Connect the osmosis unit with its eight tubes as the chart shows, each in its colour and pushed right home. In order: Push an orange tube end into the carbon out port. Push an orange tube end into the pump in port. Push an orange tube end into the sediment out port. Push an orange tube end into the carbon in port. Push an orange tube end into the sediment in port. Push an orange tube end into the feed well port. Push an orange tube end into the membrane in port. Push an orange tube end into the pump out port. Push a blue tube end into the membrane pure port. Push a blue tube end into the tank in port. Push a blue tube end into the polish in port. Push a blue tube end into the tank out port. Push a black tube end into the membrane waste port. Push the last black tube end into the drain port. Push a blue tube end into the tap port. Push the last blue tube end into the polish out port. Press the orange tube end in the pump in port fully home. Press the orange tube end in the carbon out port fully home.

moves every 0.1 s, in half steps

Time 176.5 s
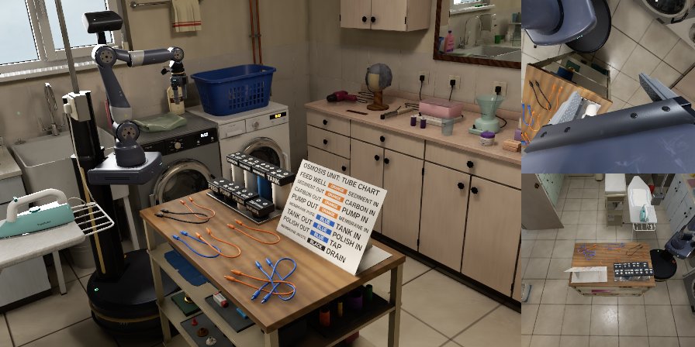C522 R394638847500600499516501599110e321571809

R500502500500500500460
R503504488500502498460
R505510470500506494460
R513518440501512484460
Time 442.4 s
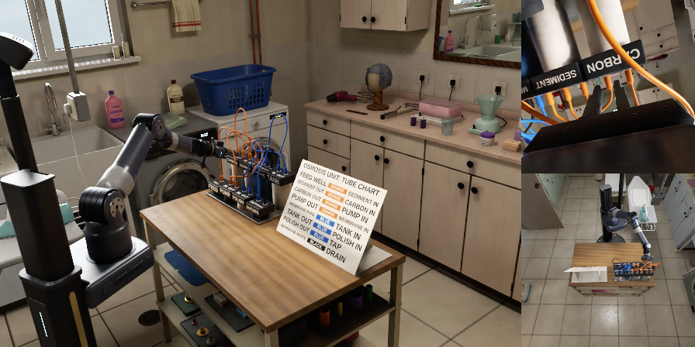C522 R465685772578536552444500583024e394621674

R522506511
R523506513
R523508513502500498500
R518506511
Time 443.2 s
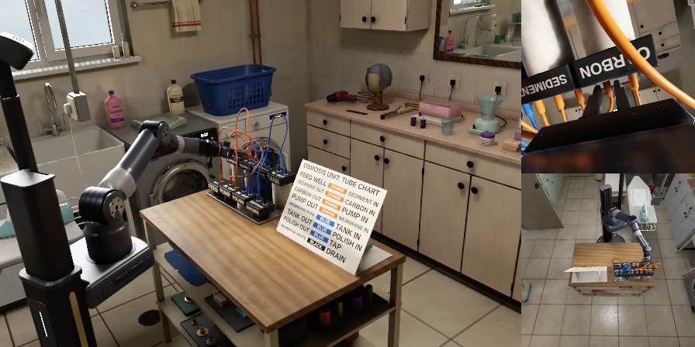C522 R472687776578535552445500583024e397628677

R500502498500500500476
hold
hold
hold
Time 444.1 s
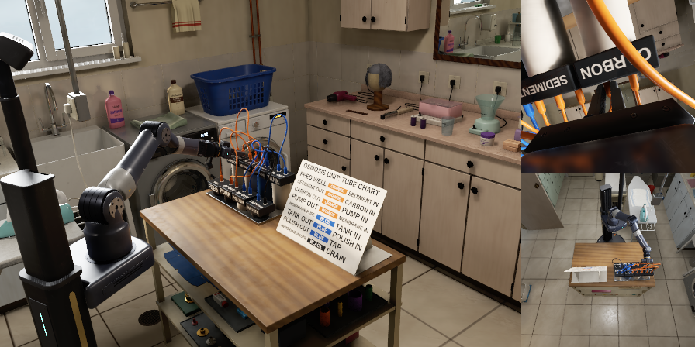C522 R472687776578534552445500583012e397629677

R500530500
hold
hold
R498520498
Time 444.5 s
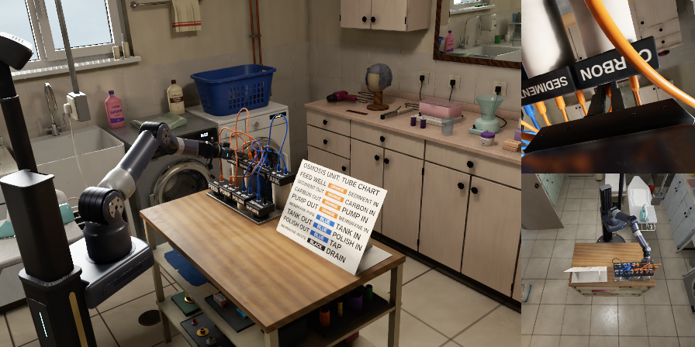C522 R472687776579532552445500584012e397629677

R498510500
R498504500
R498500500
hold
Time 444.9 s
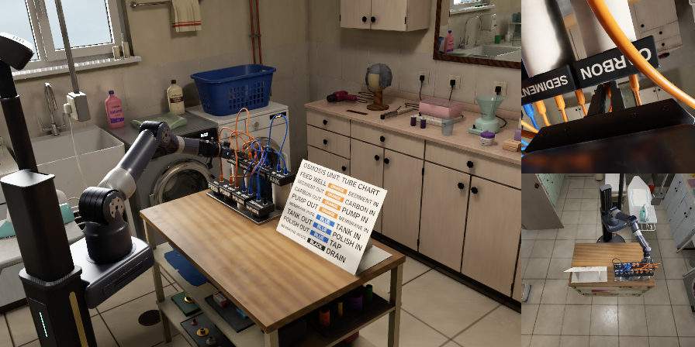C522 R472687776578535552445500583012e397628677

hold
R500510500
R498522500
R498532500
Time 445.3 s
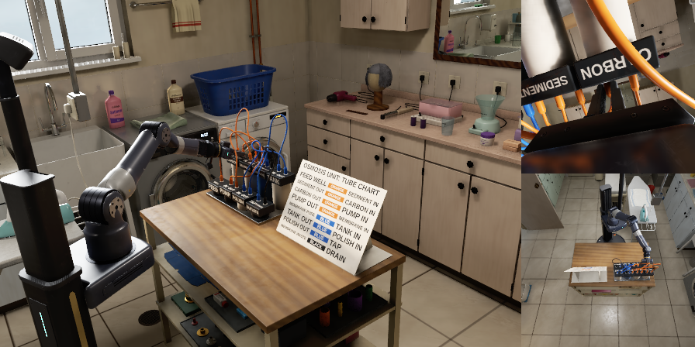C522 R472687776579534552445500583012e397629677

R498540500
R498542500
R498540500
R500522500
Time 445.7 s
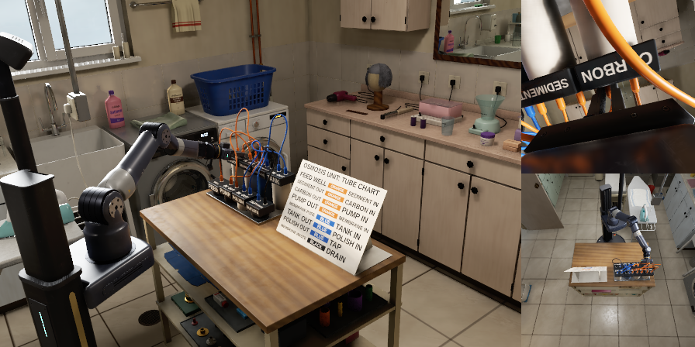C522 R472688776579532552445500584013e397630677

R500510500
R500500500
R498496500
R498494500
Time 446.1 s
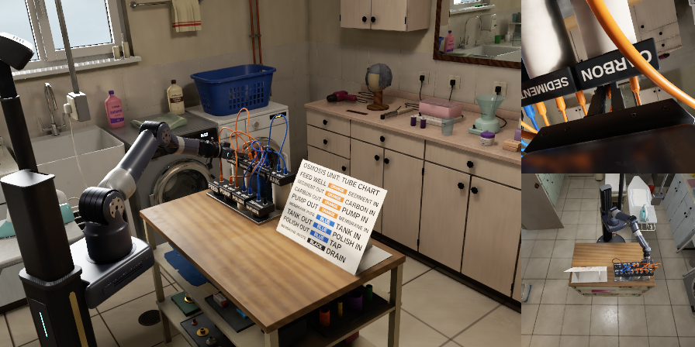C522 R472688776578535552445500583012e397629677

hold
hold
R500494500502498500512
hold
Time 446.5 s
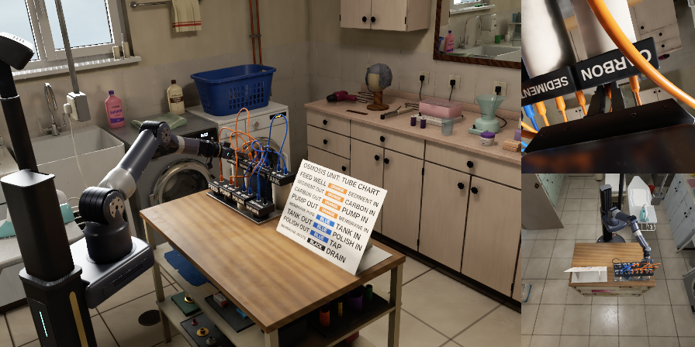C522 R472687776578536552444500583018e397628676

R500500498500500500500
hold
R496502496
R488500492
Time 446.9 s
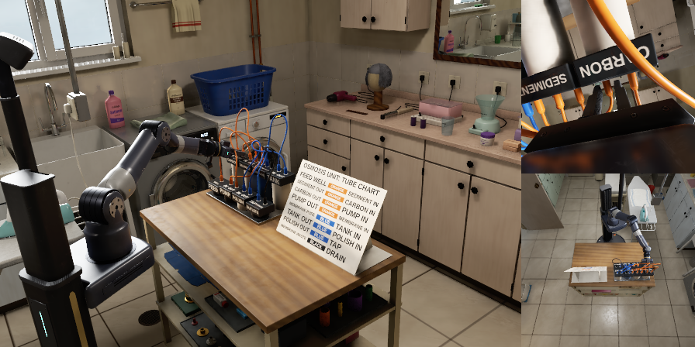C522 R472686776578536552444500583024e397627676

R479494485
R471490479
R471490479
R479492483
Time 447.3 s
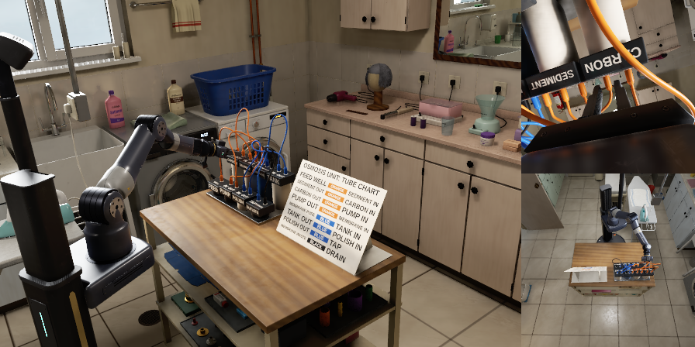C522 R466685772577535552444500583024e394621674

R487494487
hold
hold
R500502500
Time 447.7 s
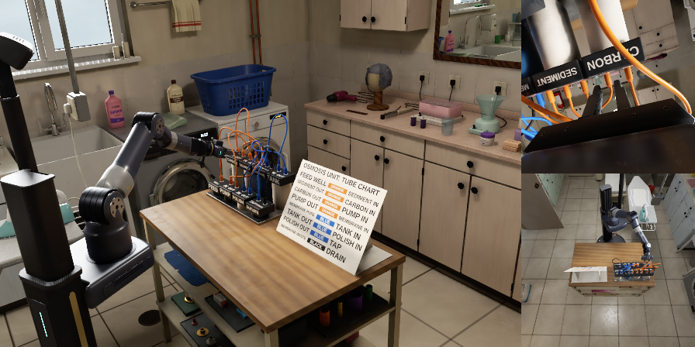C522 R464684771578536552444500583024e393619674

hold
R494500496
R484496489
R469490479
R453486466
